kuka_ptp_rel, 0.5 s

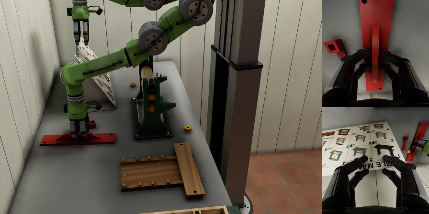R joints 1 -20 84 51 126 143 41, 501 -196 298, 6 4 -100, 12 99 4, 33, tips 19 -24 147, 18 24 147, -18 24 147, -18 -24 147. L joints -10 18 26 30 155 87 62, 551 118 26, 0 0 -100, 21 98 0, 7, tips 18 11 145, 18 -12 146, -18 -12 146, -18 11 146. Torso joints 833. Base. Camera 512 1268 763, -20 -85 -49, -97 24 -1

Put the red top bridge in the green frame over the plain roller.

R: PTP_REL {A1 0.02, A2 -0.31, A3 0.17, A4 0.20, A5 -0.02, A6 0.04, A7 -0.05}
L: PTP_REL {A1 -1.93, A2 -19.65, A3 23.18, A4 12.29, A5 -9.33, A6 20.90, A7 -18.63}
L: GRIP(0.0)
L: SET_thumb({thumb_x 0.0, thumb_y 0.2, thumb_z 1.3})
L: SET_ring({ring_x 0.0, ring_y 0.3, ring_z 1.5})
